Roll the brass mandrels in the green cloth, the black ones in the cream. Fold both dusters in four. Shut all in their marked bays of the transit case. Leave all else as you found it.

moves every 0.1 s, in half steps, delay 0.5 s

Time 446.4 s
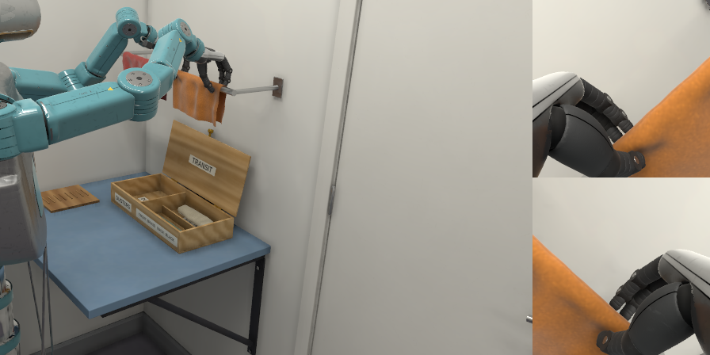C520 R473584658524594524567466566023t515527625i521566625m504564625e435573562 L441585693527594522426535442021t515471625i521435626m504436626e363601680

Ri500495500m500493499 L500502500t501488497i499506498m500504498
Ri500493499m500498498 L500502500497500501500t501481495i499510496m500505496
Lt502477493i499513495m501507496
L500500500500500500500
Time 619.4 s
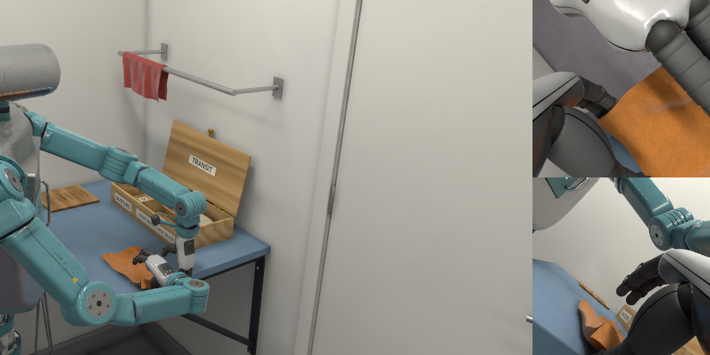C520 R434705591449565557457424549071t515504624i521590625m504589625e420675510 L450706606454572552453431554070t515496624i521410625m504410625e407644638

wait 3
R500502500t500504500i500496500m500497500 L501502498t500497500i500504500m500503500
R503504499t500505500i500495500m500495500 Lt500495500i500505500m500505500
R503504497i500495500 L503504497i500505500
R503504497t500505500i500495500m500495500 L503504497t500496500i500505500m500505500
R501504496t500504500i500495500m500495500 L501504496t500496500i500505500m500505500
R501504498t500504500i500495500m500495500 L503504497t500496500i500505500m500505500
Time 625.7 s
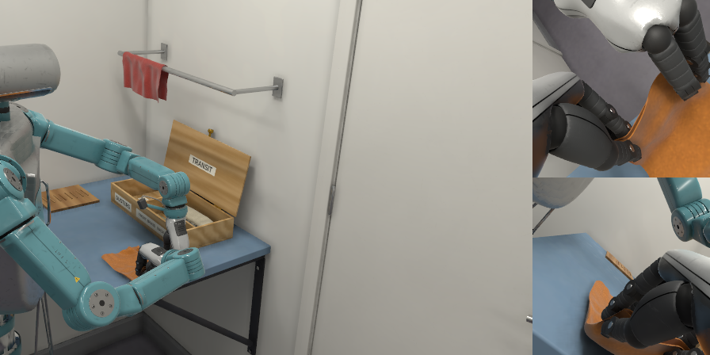C520 R433703592466586538443449564000t516538625i523549625m504547625e423673505 L448701609471590534440456567000t515463625i522450626m504453625e398646660

R486486516489500490500 L488490515488500492500
R488486517487500489500 L488490515488500492500
R486488516487500489500 L486492516489500490500
R486488516489500490500 L486492516489500490500
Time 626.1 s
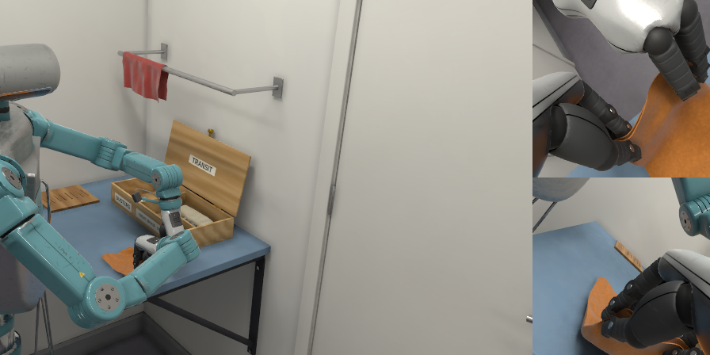C520 R431699594473592530439460569000t516538625i523549625m504547625e426670505 L446698611477594526438466570000t515463625i522450626m504452625e392647667

R485490518489500490500 L486492516489500490500
R485490518487500489500 L486492516489500490500
R485492518487500489500 L485492518488500492500
R485492518487500489500 L484496520488500492500
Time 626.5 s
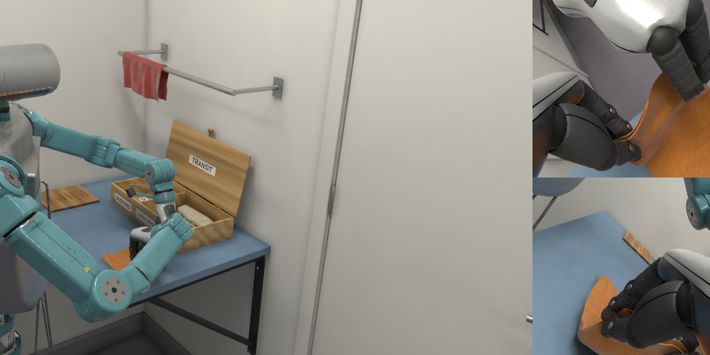C520 R428697597481596521437472572000t516539625i524549625m504547625e429668508 L444696614484597517436477573000t515462625i522450626m504452625e385648674

R483492519487500489500 L484496520489500490500
R482494521489500490500 L483498519489500490500
R483496519489500490500 L483498519489500490500
R483498519489500490500 L483500519488500492500
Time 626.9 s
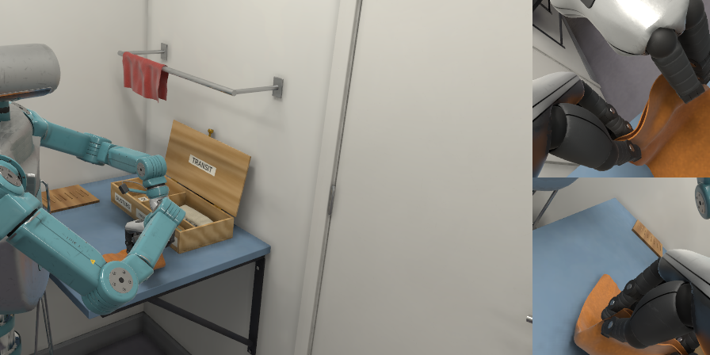C520 R425694601489599512435484574000t516539625i524549625m504547625e431665512 L441694617492599509434488574000t515462625i522450626m504452625e377648680

R482500521489500490500 L483504519488502492500
R481504523489500490500 L483508524491500490500
R481508523489500490500 L481510523491500490500
R479510522489500490500 L482512521490500492500
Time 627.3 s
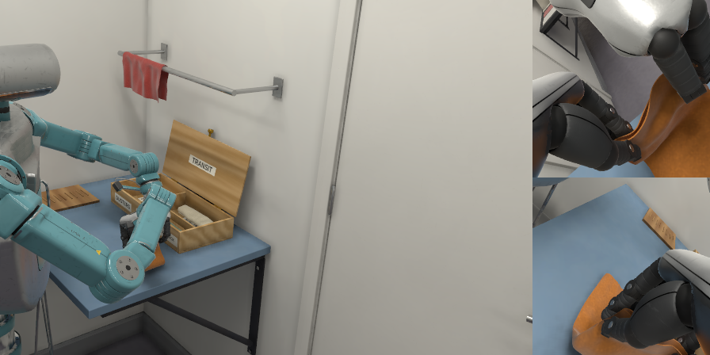C520 R422693605497600503434496575000t516539625i524549625m504547625e433662519 L438693621500600500434500575000t515462625i522450626m504452625e368648686

R479512524491500490500 L482514521490500492500
R481514525491500490500 L482516521490500492500
R482514521490500492500e498482535 L483516519490500492500
R483516519490500492500e502478530 L485516518492500493500
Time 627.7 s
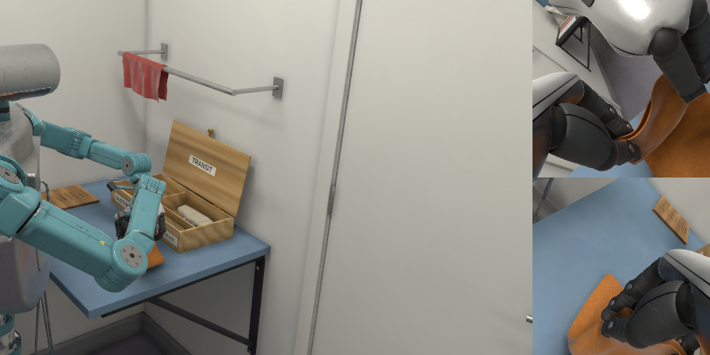C520 R418693609505600494434508575000t516539625i524549625m504547625e433660527 L434694625507599492434510574000t515462625i522450626m504452625e358648690

R485516518492500493500e498482529 L486516516494500494500
R485516518494500494500e495486526 L486516516493500495500
R486518516494500494500e495486526 L488518517493500495500
R486520514494500494500e494486523 L489518513494500494500
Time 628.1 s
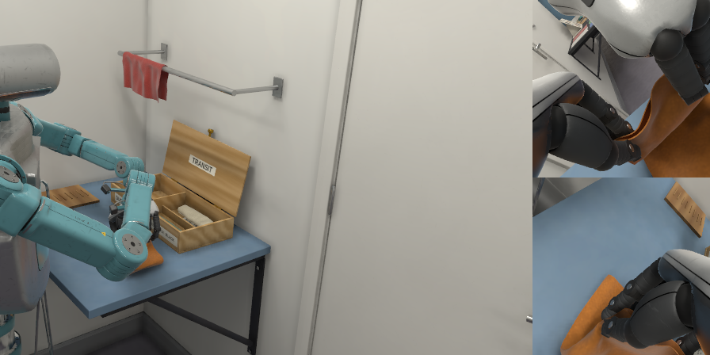C520 R414696614512598486435519574000t516539625i524549625m504547625e431658535 L430697630513598485435520573000t515462625i522450626m504452625e349646693

R486518514495500496500e494488523 L489518513496500494500
R489518513495500496500e493488521 L489516513495500496500
R490518511495500496500e493490519 L490516509495500496500
L495510507
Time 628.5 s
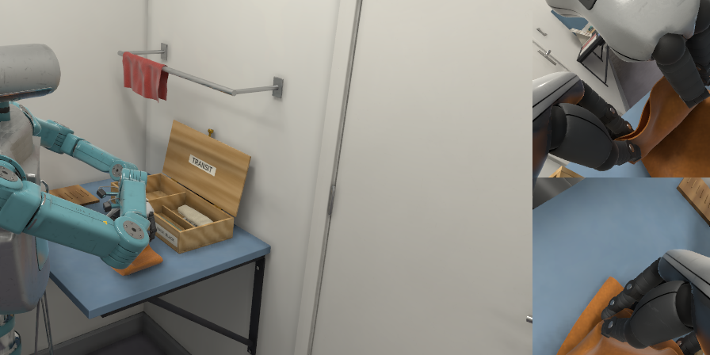C520 R411699618518596480436527572000t516539625i524549625m504547625e431654542 L427700633518596480436527572000t515462625i522450626m504452625e343645694

R499502502
hold
hold
hold
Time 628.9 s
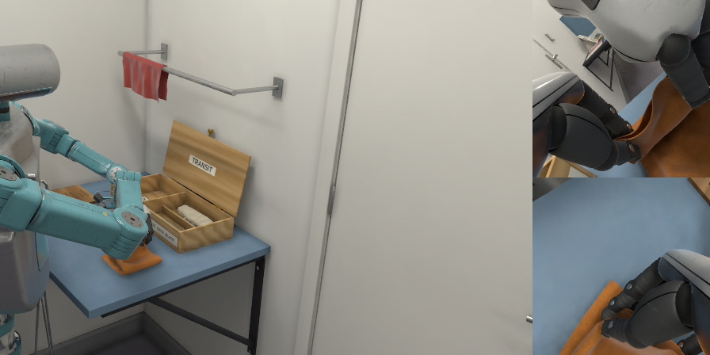C520 R408703620521594475438533571000t516539625i524549625m504547625e429651548 L425704636522595476437533571000t515462625i522450626m504452625e339646694

R497502503 L497502501498500499500
R494506504499500497500 L494504504
R492508506 L493506508499500497500
R491506507499500497500 L492506510497500497500
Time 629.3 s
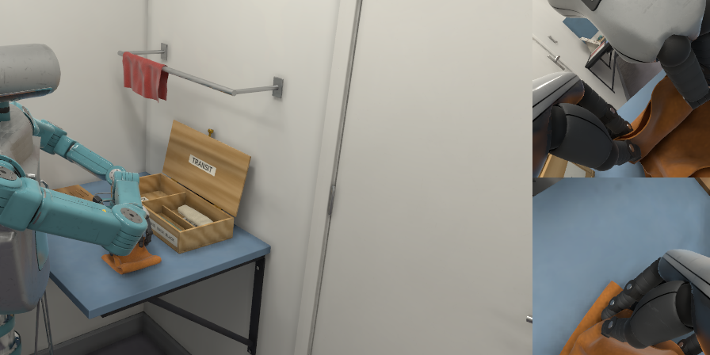C520 R408704621522594474438534570000t516539625i524549625m504547625e429650549 L424705637523594475438534570000t515462625i522450626m504452625e338646694

R493508508496500499500 L494508511497500497500
R491508507496500499500 L492508510497500497500
R491508507499500497500 L492508510497500497500
R491506507499500497500 L492506510496500499500
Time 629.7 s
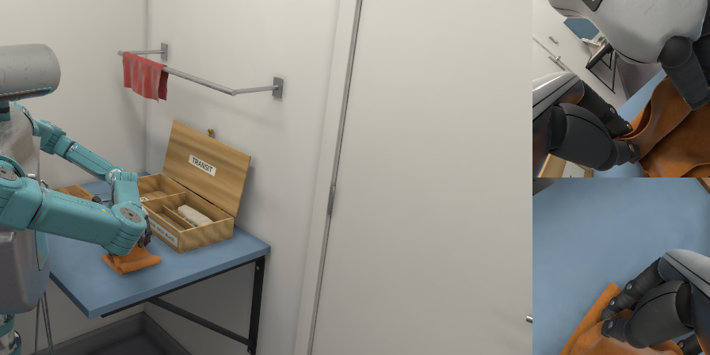C520 R407705622523594474438535570000t516539625i524549625m504547625e428650550 L424705637523594474438535570000t515462625i522450626m504452625e337646694

R492506506 L495506509496500499500
R494506504498500499500 L495506507
R497504503 L497504503499500497500
L499500502
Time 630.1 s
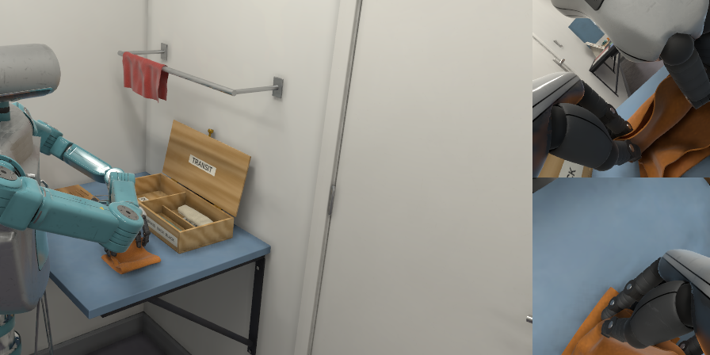C520 R405707623524593472439537570000t516539625i524549625m504547625e426650553 L422707639526592472439538569000t515462625i522450626m504452625e334647693

hold
hold
Ri496485493 Lt502476491i498516493
R498498499t501516494i497491496m501499498 L499498502t502483494i498509496m501501498
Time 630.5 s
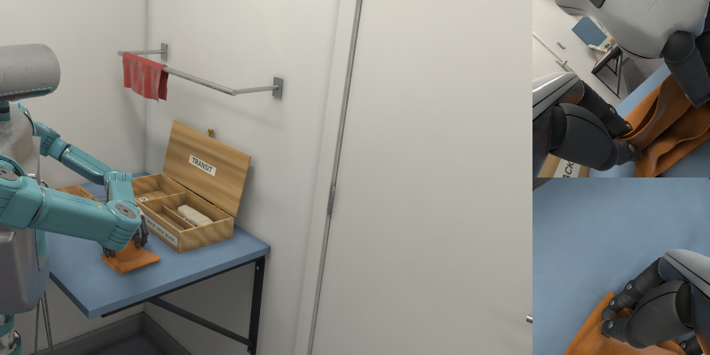C520 R404708625525592471439539569000t516539625i524549625m504547625e424650555 L421708641527591470439540568000t515462625i522450626m504452625e332648693

R497496501t500503498i499504500m500508500 Lt501496497i500495500m501492499
Rt500493499i500511500m500514500 L499498502t501506499i502490500m500486500e504490506
R499498502t500491500i499514501m500514500 L499498502t501508500i501488500m500487501e504490506
R499498502t501490500i499511499 L499496502t500510501i501490499m500490501e499496502
R495498507502500501500t500495501i500504500m500504500 L494498506501500503500t500505500i500496499m500497500
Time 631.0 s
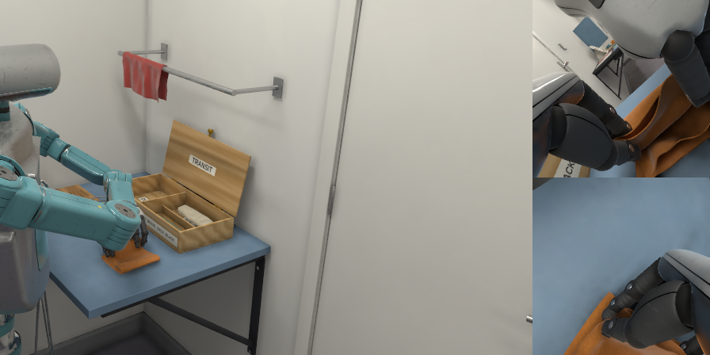C520 R404708625525592471439539569000t515539625i521550626m504547625e424650555 L421708641527591469439541568000t514462625i520449626m504452625e332648693

R490498511505500504500t500499500 L488500511503500503500t500501500
R486498514507500505500i500498500m500499500 L486500514503500503500i500501500m500501500
R486500514506500506500 L486500516505500504500
R488500515508500507500i500499500 L486500514505500504500
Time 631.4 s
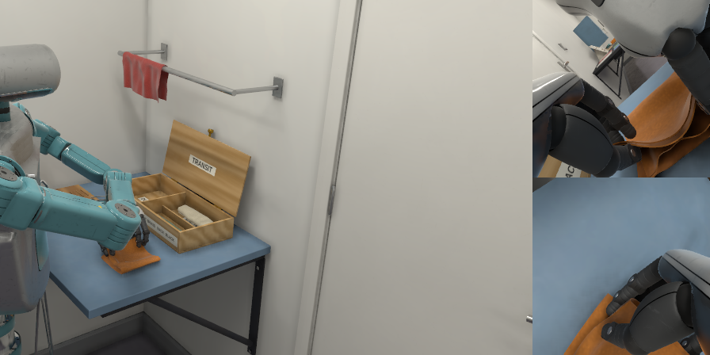C520 R403707625525592471439539569012t515534624i521561626m504561625e424650555 L421708641527591469439541568012t515466624i521439626m504439625e332646694

R489498513508500507500 L488498515507500505500
R490496511510500508500 L489496513506500506500
R490496511510500508500 L490494511508500507500
R492494510510500508500e505500493 L490494509508500507500
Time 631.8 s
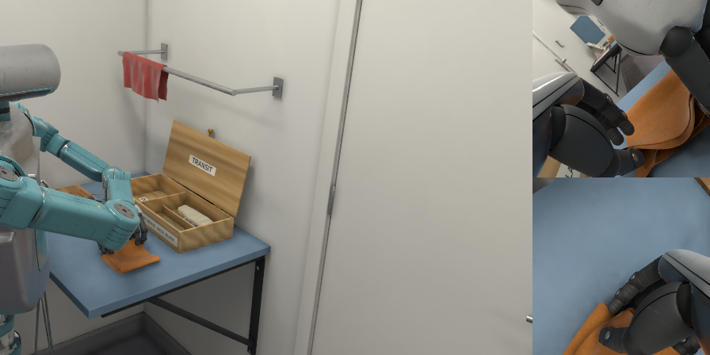C520 R401707628523594474438535570016t515531624i521562626m504563625e423651556 L418707644525592471439538569016t515469624i521437625m504438625e331644694

R493492508508500507500e508494494 L492492510508500507500
R495492507508500507500e511492493 L495492509508500507500
R496492505508500507500e511494493 L496492505506500506500
R497492501506500506500 L497490503506500506500
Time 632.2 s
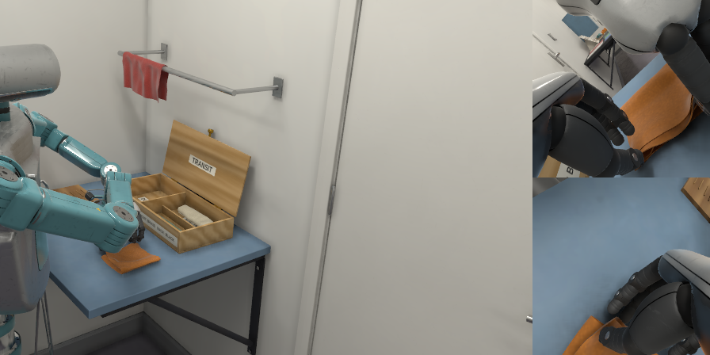C520 R398707631517596480436526572016t515531624i521562626m504562625e422652555 L415707647522595476437532571016t515469624i521437625m504438625e330641696

R498492499504500506500 L497492501504500506500
R500494500503500503500 L499496502
hold
hold
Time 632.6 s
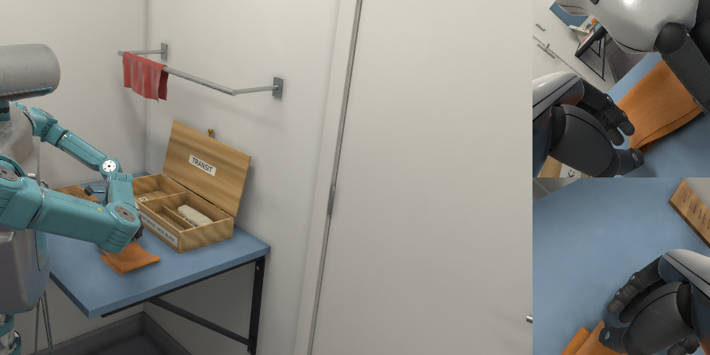C520 R397705633512598486435518574016t515531624i521562626m504562625e424652554 L414705649517597482436525572016t515469624i521437625m504438625e330637697

hold
R500490487503500503500t500494500i500506500m500506500 L501498498502500501500t500506500i500494500m500494500
R503480473505500504500t500489500i500511500m500511500 L501494498504500501500t500512500i500489500m500488500
R506474466507500505500t500490500e534494459 L501492496503500503500t500517500i500484500m500483500
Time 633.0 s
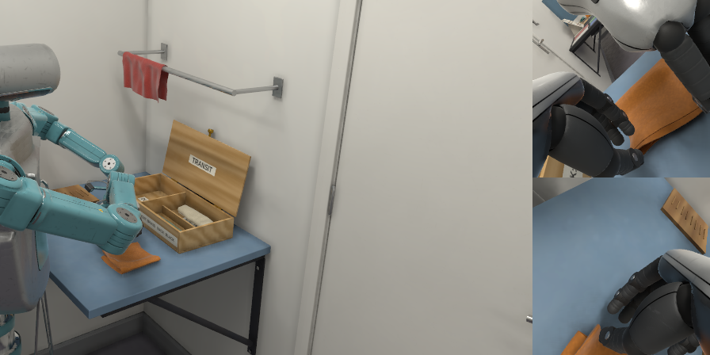C520 R396704633509599489434514574016t515531624i521562626m504562625e425652552 L413704650514598484435521573016t515469624i521437625m504438625e330635697

R507472462508500507500e539484456 L499492497503500503500t500518500i500482500m500482500
R508472460507500509500e536488451 L499492497503502503500t500519500i500482500m500482500
R512472460507500509500 L501490498505500504500t500518500i500482500m500482500
R516476459508506507500 L501490496505500504500t500513500m500488500
R520478460506512506500 L501490498503500503500
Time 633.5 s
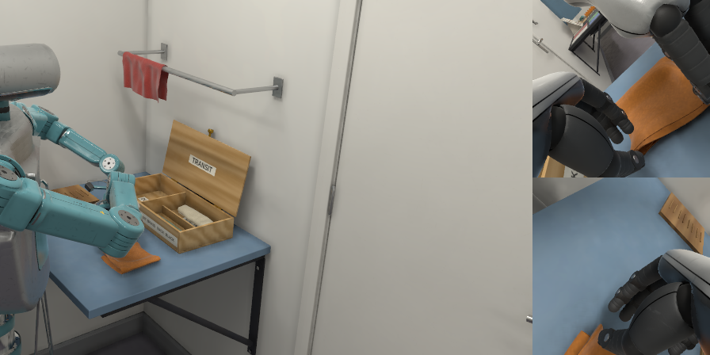C520 R397702630507599491434511575025t515527624i521567626m504567625e427652549 L413704650513598486435520573025t515473624i521433625m504433625e330635697

R525480458505516504500 L501490498503500503500
R530480457503522503500 L501492498503500503500
R532480456503524503500 L501492496503500503500
R535482455504526501500e505508436 L501494496503500503500
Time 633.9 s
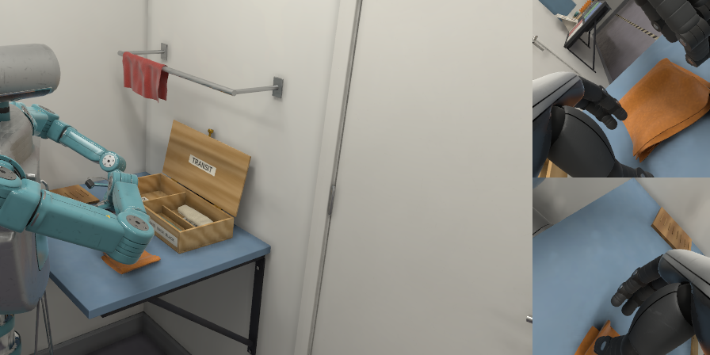C520 R398696622502600498434503575037t515521624i521573626m504573625e435650538 L413702649511599488434516574069t515495625i521411625m504411626e331634698

R538482452504526501500e502508433 L502496494
R538484452501526503500 L501500490502500501500
R540486453501528503500 L503502486
R541486455504528501500 L503502484501500503500
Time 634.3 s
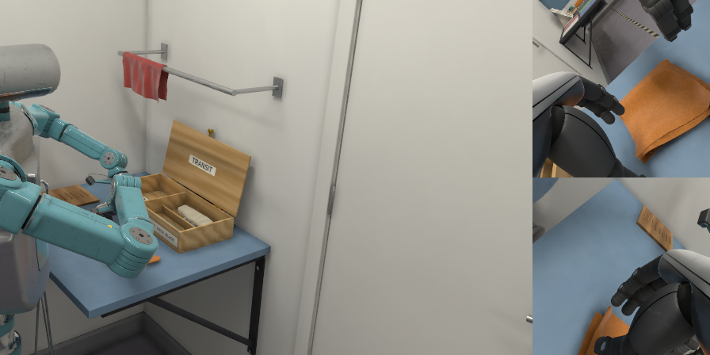C520 R404691613499600502444497583037t515521624i521573626m504573625e439651525 L413700649508599491434512574083t515502625i522404625m504404625e332634698

R541486457504526501500 L503502480503500503500
R540488459504526501500 L505502479
R539488461504528501500 L505502480502500501500
R539488463504528501500 L505502479501500503500
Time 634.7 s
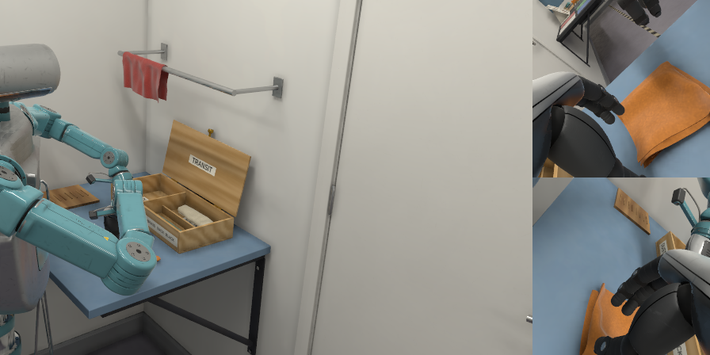C520 R412687603498600505461494592037t515521624i521573626m504573625e440652511 L413699647507599493434510574083t515502625i522404625m504404625e333635698

R538488465504526499500 L505502479503500503500
R535490466503526499500 L506502477
R535492468503526499500 L506502477502500501500
R535490468503524499500 L504502476504500501500
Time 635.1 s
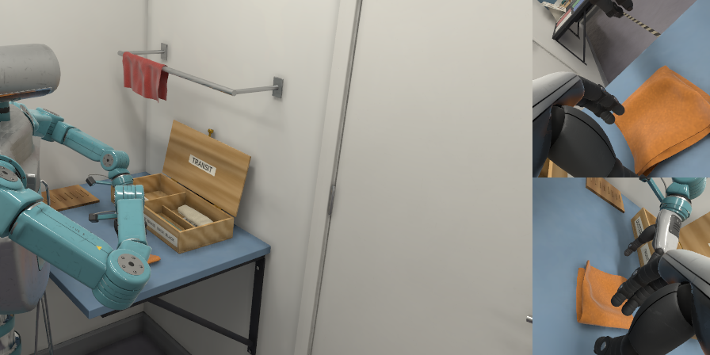C520 R421684594498600509481491598037t515521624i521573626m504573625e439651497 L414699644505600494434508575083t515502625i522404625m504404625e335637697

R532492469503524499500 L505502479503500503500
R530492470503522499500 L505502479
R528494474504522501500 L505502479502500501500
R528494476504522499500 L503502480504500501500
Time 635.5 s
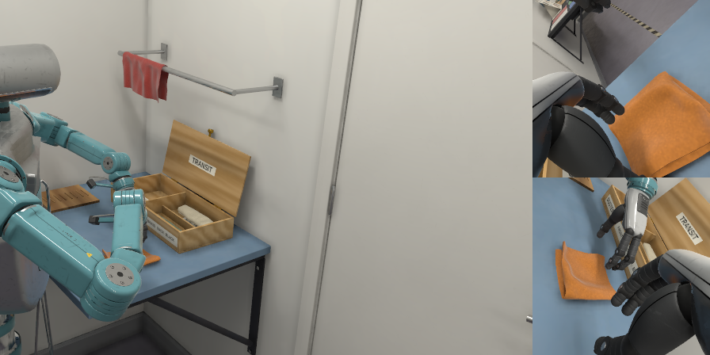C520 R429681586500599512501488599037t515521624i521573626m504573625e437650486 L415700639503600496434505575083t515502625i522404625m504404625e339640696

R525496477503520499500 L505502480
R524496479502516501500 L504502482501500503500
R521496482502516501500 L503502484501500503500
R518496485501514498500 L502500488
